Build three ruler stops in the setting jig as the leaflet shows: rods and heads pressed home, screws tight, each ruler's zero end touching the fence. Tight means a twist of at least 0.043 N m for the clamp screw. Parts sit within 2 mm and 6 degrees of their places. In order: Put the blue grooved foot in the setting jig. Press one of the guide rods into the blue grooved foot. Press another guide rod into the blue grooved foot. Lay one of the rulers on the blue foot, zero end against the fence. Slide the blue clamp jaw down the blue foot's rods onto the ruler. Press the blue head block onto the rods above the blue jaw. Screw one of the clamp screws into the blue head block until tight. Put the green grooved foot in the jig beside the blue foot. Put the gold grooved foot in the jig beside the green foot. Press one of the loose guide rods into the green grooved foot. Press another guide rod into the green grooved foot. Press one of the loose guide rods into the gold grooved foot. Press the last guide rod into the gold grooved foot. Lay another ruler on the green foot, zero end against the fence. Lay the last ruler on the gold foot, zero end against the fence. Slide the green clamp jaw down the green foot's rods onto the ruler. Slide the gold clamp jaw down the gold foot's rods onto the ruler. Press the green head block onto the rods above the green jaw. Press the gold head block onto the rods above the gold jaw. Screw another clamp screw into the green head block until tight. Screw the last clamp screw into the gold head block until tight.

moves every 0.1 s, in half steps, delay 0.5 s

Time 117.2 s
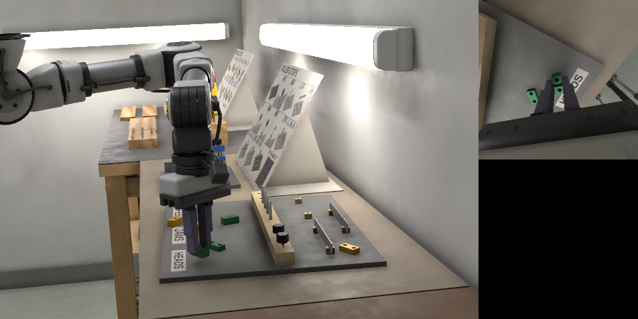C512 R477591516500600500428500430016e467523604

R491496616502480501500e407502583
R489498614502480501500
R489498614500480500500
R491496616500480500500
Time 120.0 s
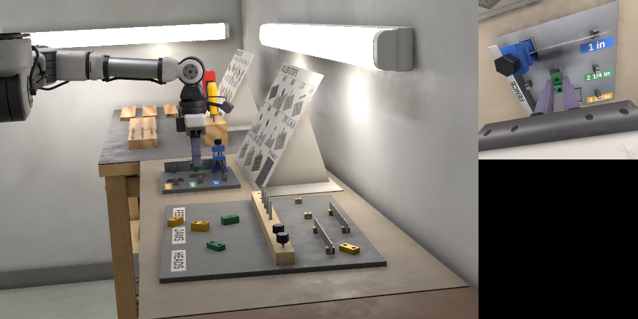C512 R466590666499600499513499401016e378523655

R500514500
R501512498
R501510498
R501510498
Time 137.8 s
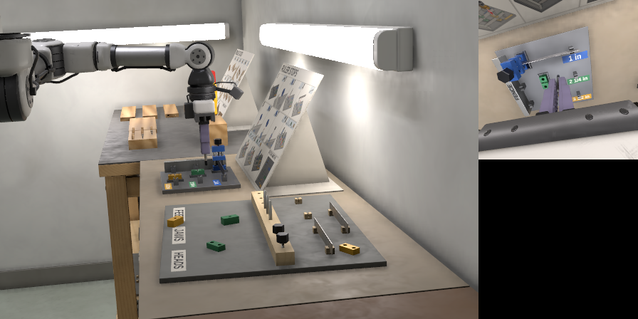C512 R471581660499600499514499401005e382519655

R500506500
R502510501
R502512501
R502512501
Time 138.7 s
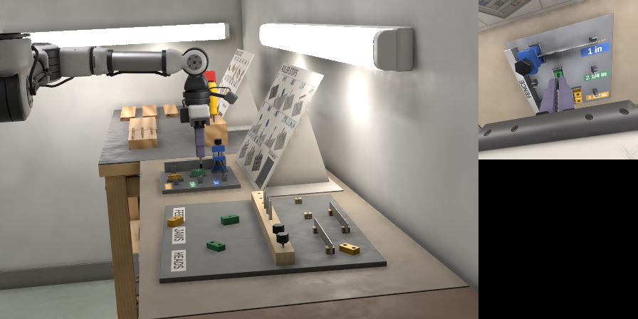C512 R469585667499600499514499401005e380521655

R500506500
R500514500
R500518500
R500520500
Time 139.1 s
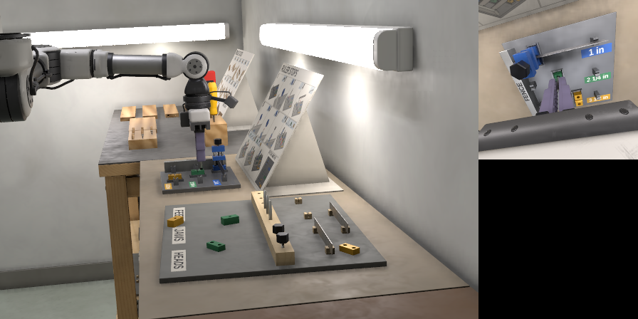C512 R469587666499600499514500401005e380522655

R500522500
hold
hold
hold
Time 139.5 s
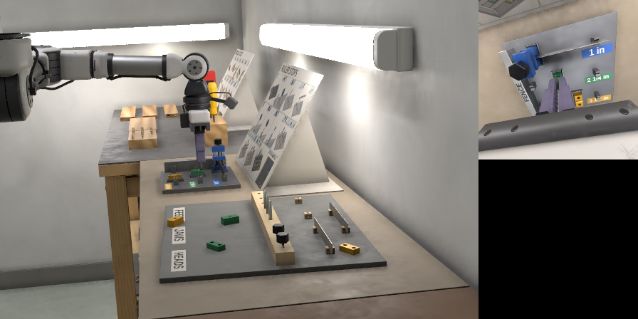C512 R469587666499600499514500401005e380523655

R500510500
R500504500500500500510
R500502500
hold
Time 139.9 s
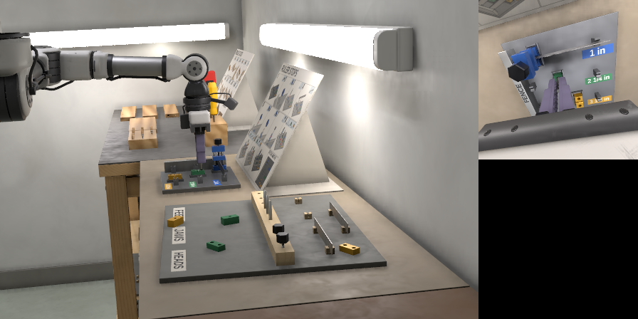C512 R469588666500600500514500401005e380523655

hold
hold
hold
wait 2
R500478500
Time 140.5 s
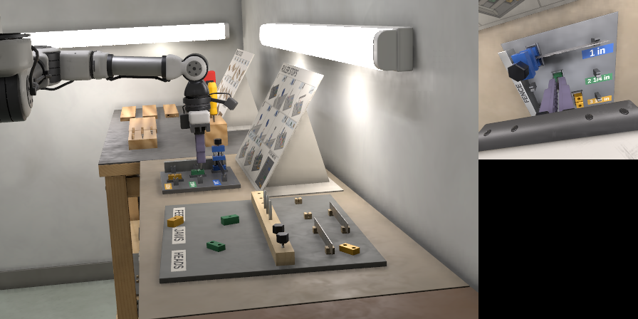C512 R469588666500600500514500401010e380523655

R500460500
R500454497
R502466491
R512478471
R521486448499500502505
R533492422
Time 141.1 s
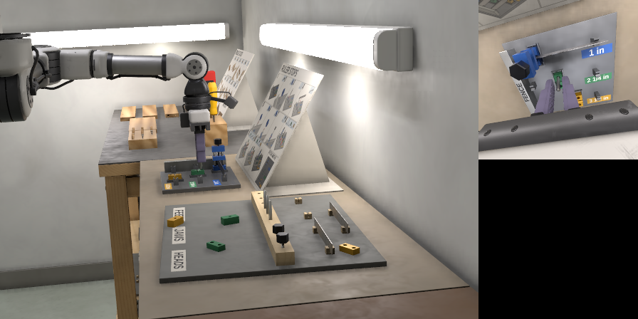C512 R469586666500600500514500401015e380522655

R540492407500502500500e542498501
R543494397
R541496396500502500500
R542498394500502500500
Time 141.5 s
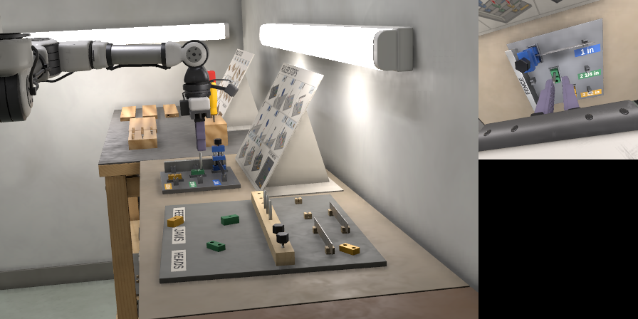C512 R470579663500600500514500401015e380518655

R544498395
R544498395500502500500
R544498395
R542498394498502499500
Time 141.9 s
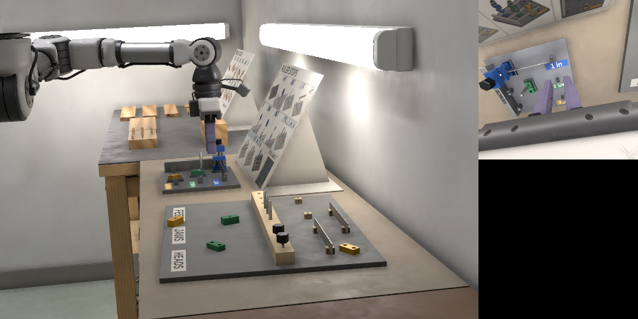C512 R478578644500600500513500401020e387517655

R542498394498502499500
R541496396
R543498397500502500500
R544500395
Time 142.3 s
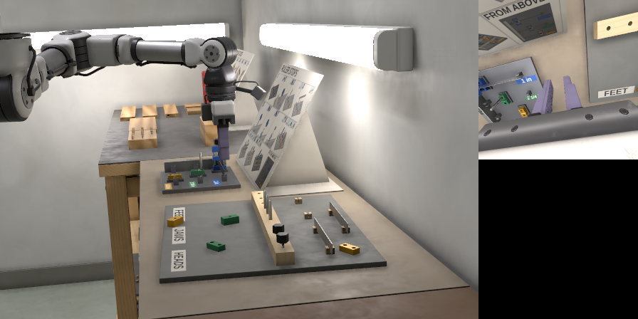C512 R486577623499600501512501401020e400515653

R544502395500502500500e588506459
R543502400
R539506409498502499500
R530512427
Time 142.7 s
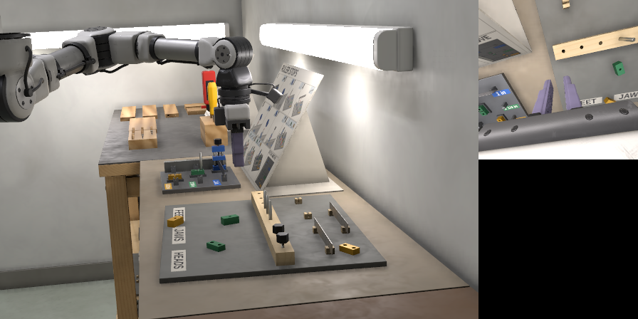C512 R494577601500600500511500401020e416514649

R520516450500502500500
R509512474
hold
hold
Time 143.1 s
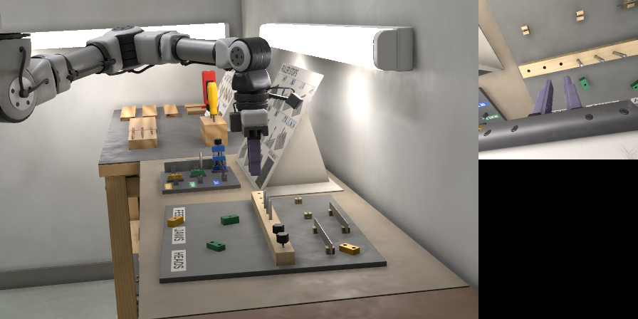C512 R503577581499600501510501400020e433514640

hold
hold
R502512501
R502526501
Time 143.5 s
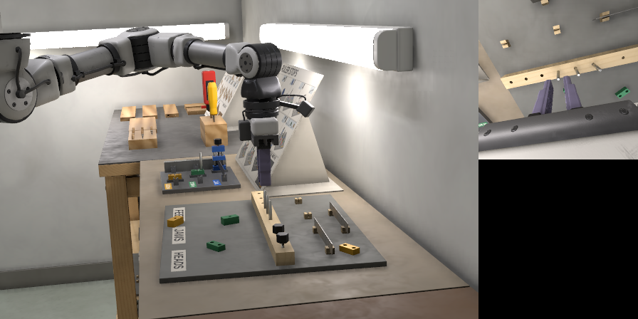C512 R506580571499600501509501400020e442515634

R500536500
R500536500498500499500
R500530500
R499524502
R500514500
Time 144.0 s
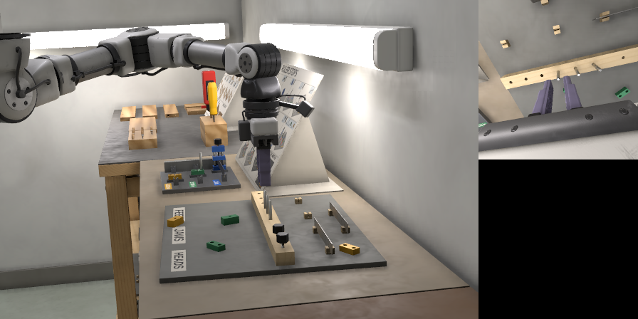C512 R506580572500600501509501400020e442515634

hold
R500500500
R500500500500500500480
hold
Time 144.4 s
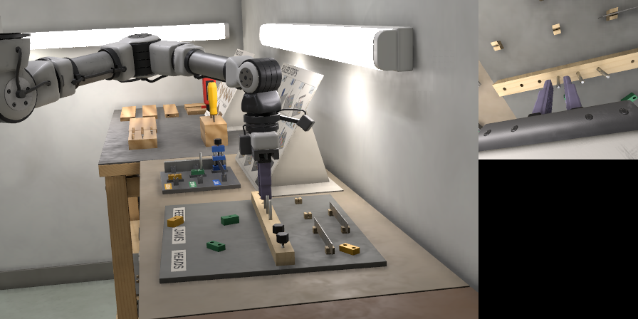C512 R506587572500600500509500400020e442519634

hold
hold
hold
hold
hold
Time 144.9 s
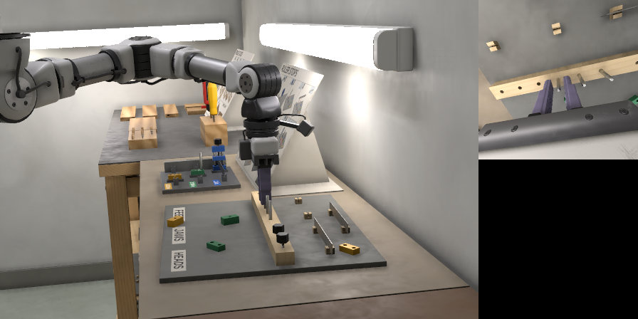C512 R506589572500600500509500400020e442520635

hold
R500480500
R499460502
R496456505
R489470512
R476482529
R460488550502498501500
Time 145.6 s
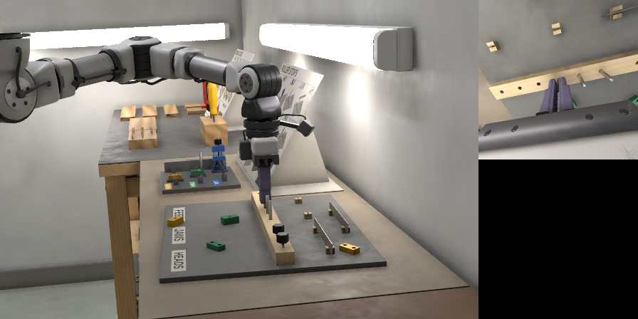C512 R506589572500600500509500400005e442520635

R444492571
R435496584500498500500
R430498590
R429500592499498502500e395506543
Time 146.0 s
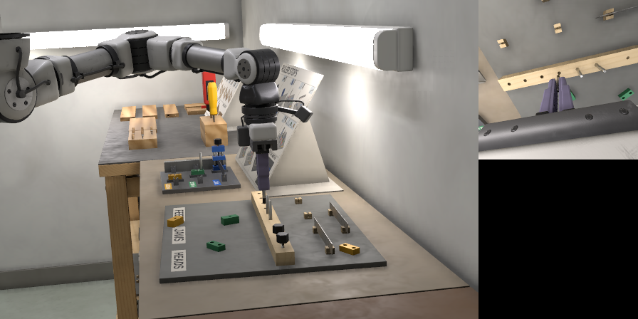C512 R505582573500600500509500400005e441516635

R433500592e395508536
R436500595
R441500598502498501500
R447500600
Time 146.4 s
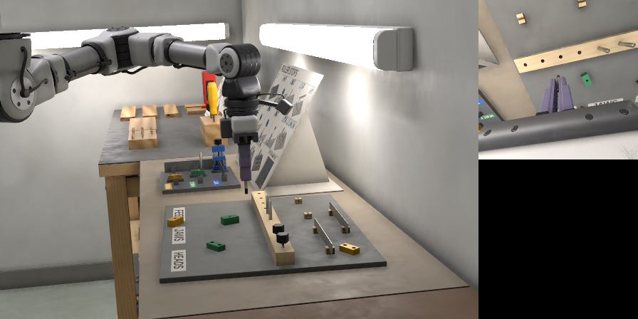C512 R495580586500600500510500400005e427514644

R455500604500498500500
R459500607500498500500
R464500611
R469500612502498501500
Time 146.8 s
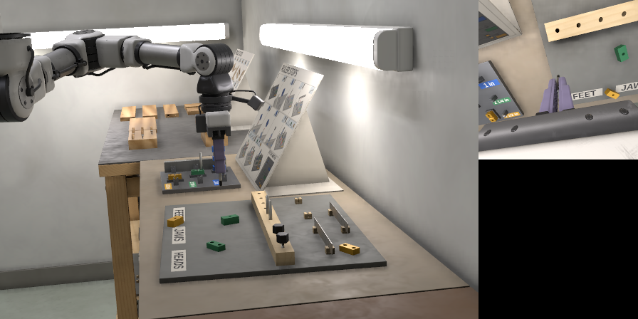C512 R482580605500600499511499401005e406515652

R474500611
R477502610500498500500
R478506609
R480510603501498498500e483516500
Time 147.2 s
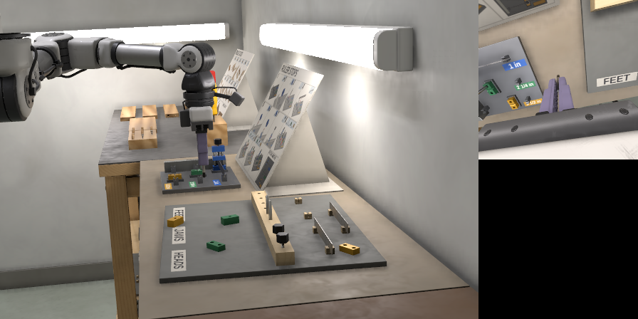C512 R473580626500600499512499401005e387516655

R486514579503498500500e487518500
R490518553
R495512526
hold
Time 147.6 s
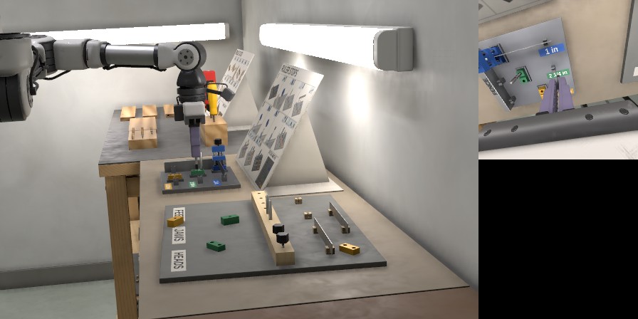C512 R467580648500600499513499401005e378517654

hold
hold
R501502498497500510500
R501502498496500519500
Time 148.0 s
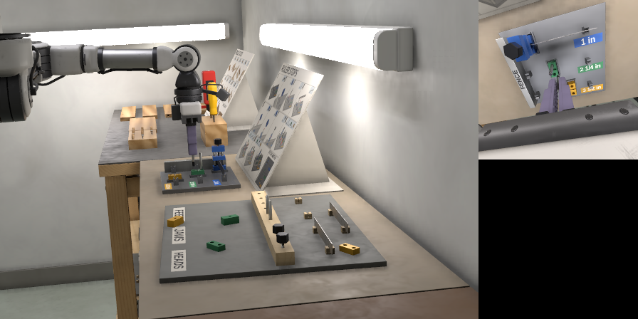C512 R464583665500600499514499401005e375520654

R503506500497500518500
R500510500
R499512502
R500512500
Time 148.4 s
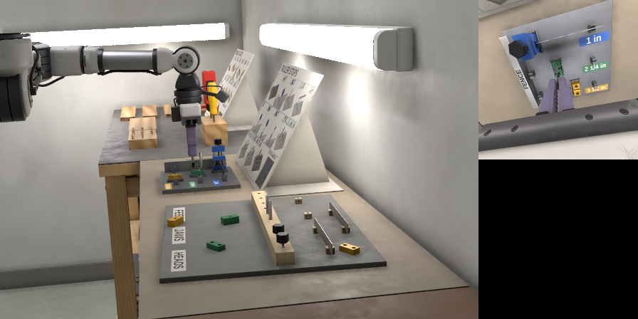C512 R464583666500600500514500401005e375520654

R501514498
R501516498
R501518498
hold
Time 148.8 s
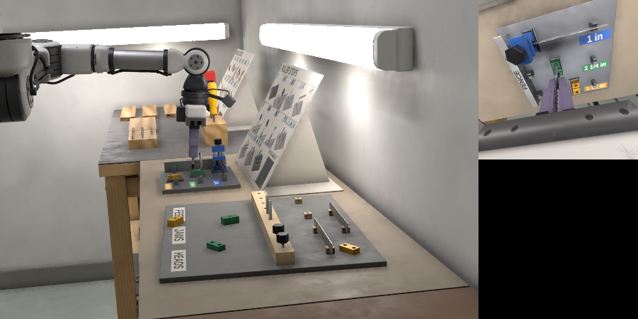C512 R464584666490599498514499401005e381519655

hold
hold
R498508499
R498500499
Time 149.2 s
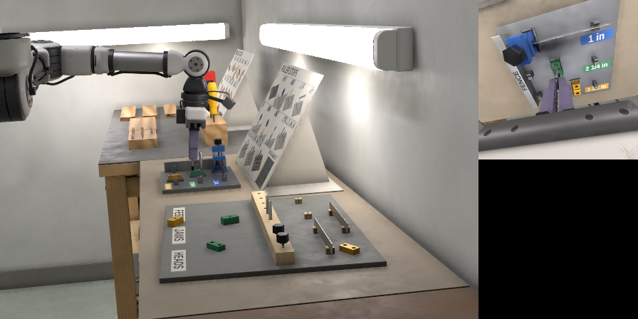C512 R464585666490599499514500401005e381520655

R498494499
R498488499
R500488500
hold
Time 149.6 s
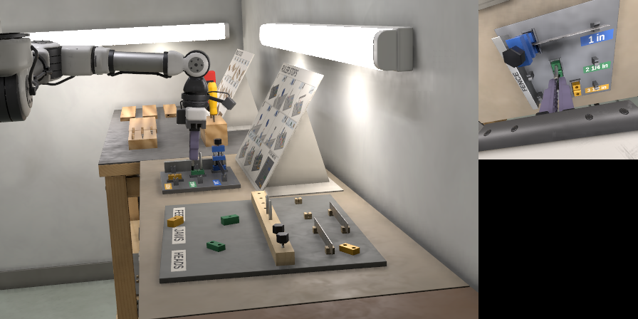C512 R464586666490600499514500401005e381520655

hold
hold
R500500500503500490500
R500502500504500478500
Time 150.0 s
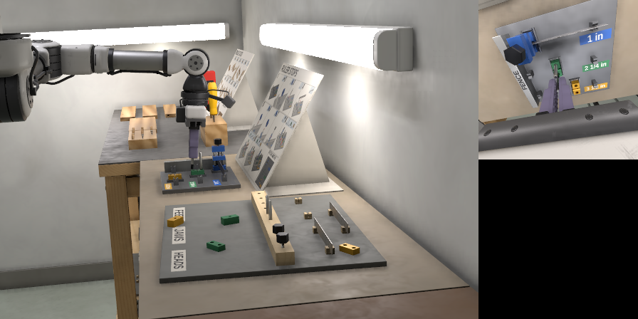C512 R464584666490599498514499401005e381520655

R498504499503500480500
R498506499501500488500
R501510498501500496500
R500512500
R500512500
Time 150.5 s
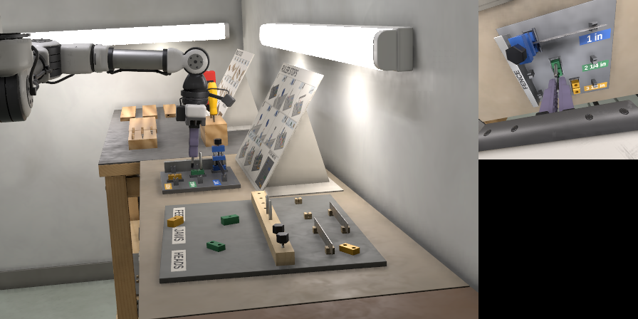C512 R464584666492600499514500401005e380519655

R500512500
R500510500
hold
hold
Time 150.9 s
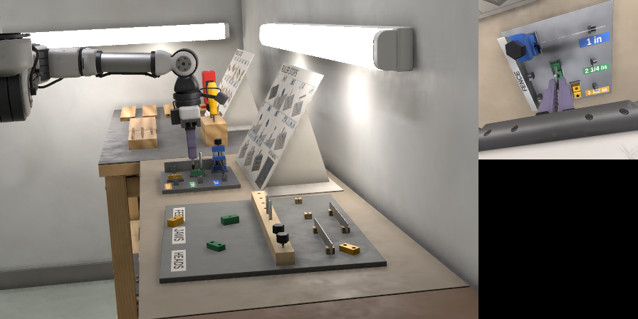C512 R464585666502600500514500401005e373522654

hold
R500506500
R500512500
R500518500
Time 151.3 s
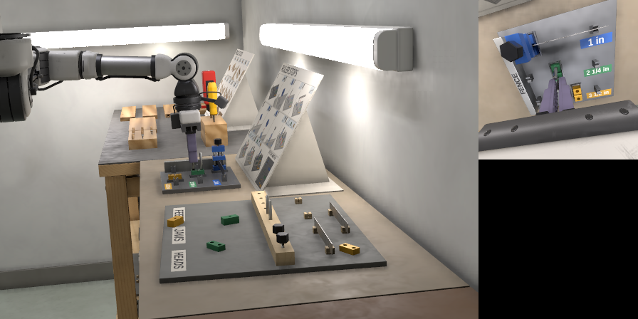C512 R464587666502600500514500401005e373523654

R500522500
R500522500
hold
hold
R500512500
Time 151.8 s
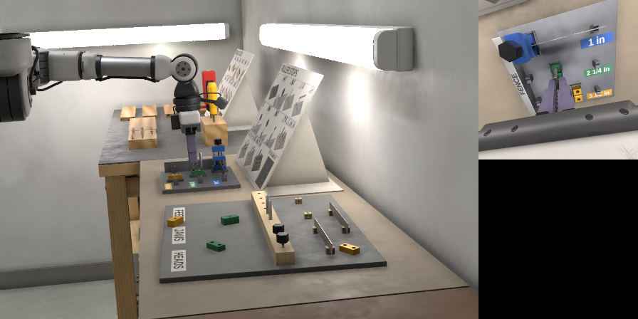C512 R464588666503600500514500401005e373523654

R500504500499500502510
R500502500
hold
hold
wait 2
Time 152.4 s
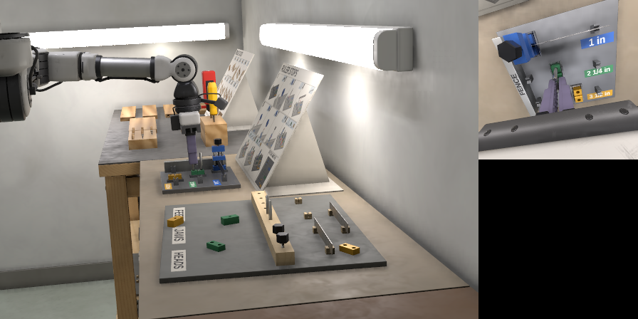C512 R464588666503600501514500401005e373523654

hold
hold
R500478500
R500460500
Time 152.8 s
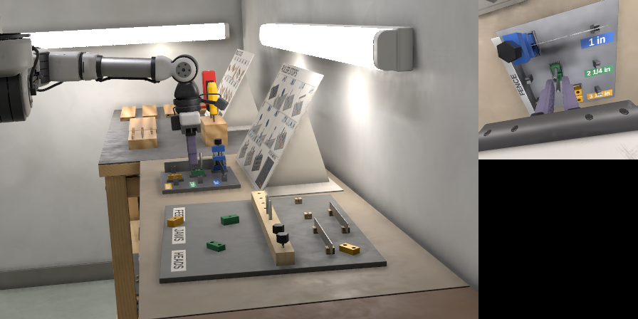C512 R464588666502600500514500401015e373523654

R500454497
R502466491
R512476474
R522486451500500500505
R534492425500502500500
R540494407
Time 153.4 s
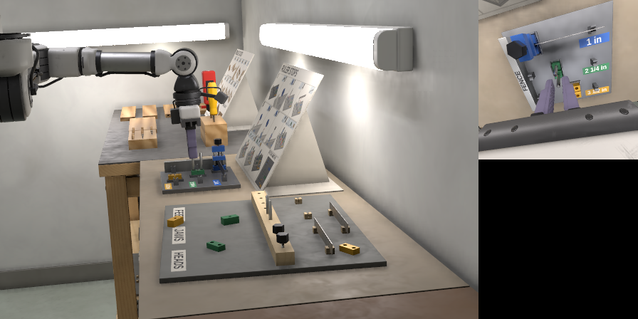C512 R464583666502600500514500401015e373521654

R544494398499502502500
R544496398
R544496398499502502500e562498501
R544498398
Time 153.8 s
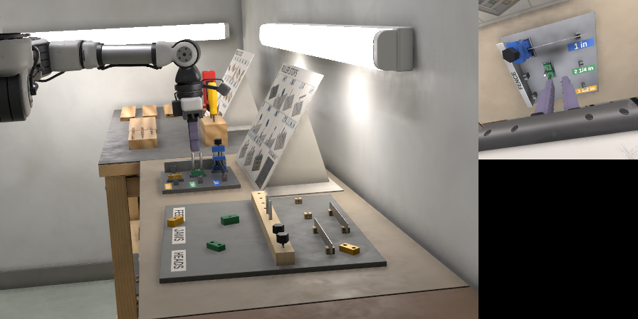C512 R467579659502600500514500401015e375518654

R545498396500502500500
R545498396500502500500
R544498395
R544498398499502502500
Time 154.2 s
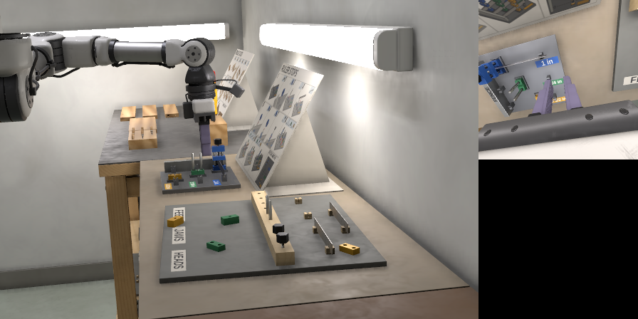C512 R475578639502600500513500401020e384516654

R544498398
R545498396
R545498396500502500500
R545498396
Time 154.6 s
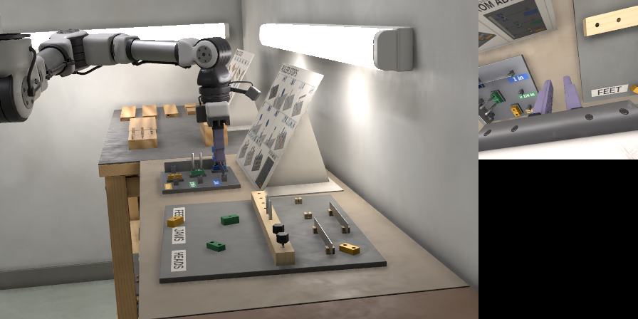C512 R484577618501600501512500401020e399515653

R544500398e591504456
R544502398
R543504402499502502500
R540506407
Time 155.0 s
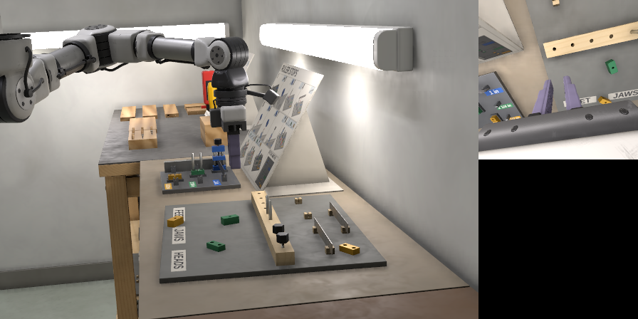C512 R493577597500600501511500401020e416513648

R531512428
R522516451
R510512477
hold
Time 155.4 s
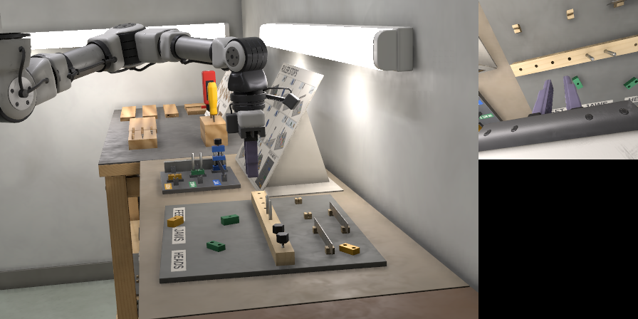C512 R501577576500600501510501401020e434513639

R500500500
hold
hold
R500512500
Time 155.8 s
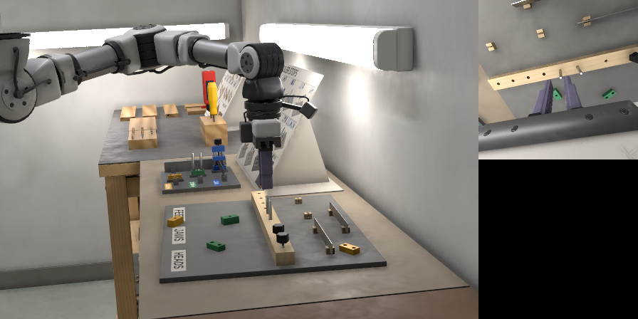C512 R507579563499600501509501400020e447514629

R500526500
R500536500
R500536500
R500532500
R500524500
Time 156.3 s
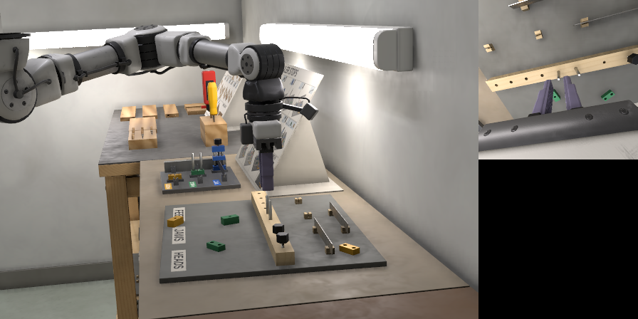C512 R507580562499600500509500400020e447514629

R500514500
hold
hold
R500500500500502500480
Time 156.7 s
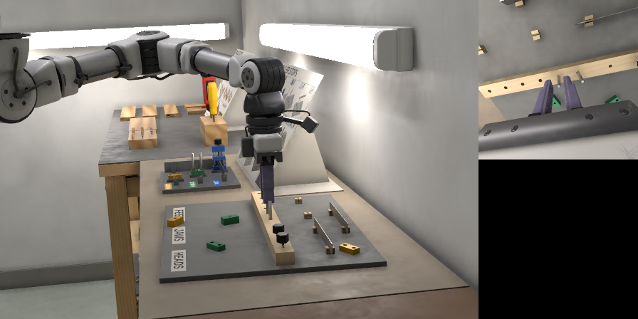C512 R507586562499600501509501400020e448517629

hold
hold
hold
hold
hold
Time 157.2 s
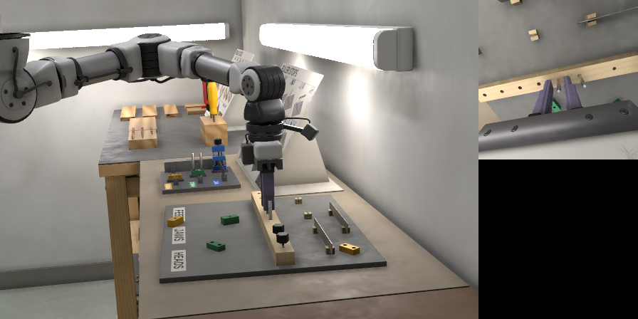C512 R507589562499600500509500400020e448519629

hold
hold
R500478500
R499460502
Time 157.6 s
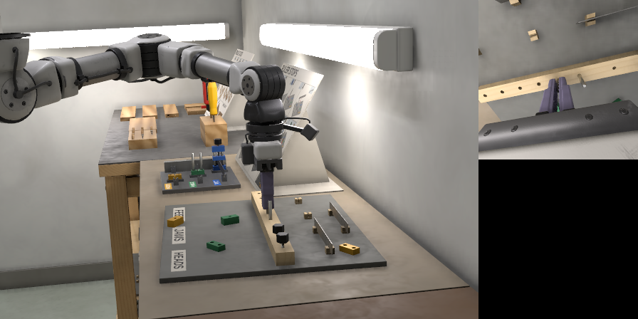C512 R507589562499600500508500400005e448519629

R498456506
R492468514
R481482536500498500500
R466488559
R453492582
R446496595e414502558
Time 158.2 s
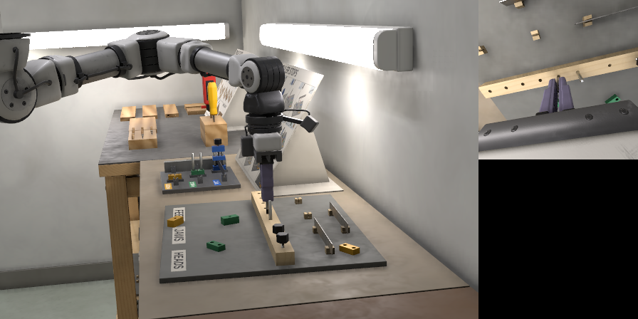C512 R507584562500600500508500400005e448517629

R444498601500498500500e405506556
R443500602
R441500601
R441500601500498503500
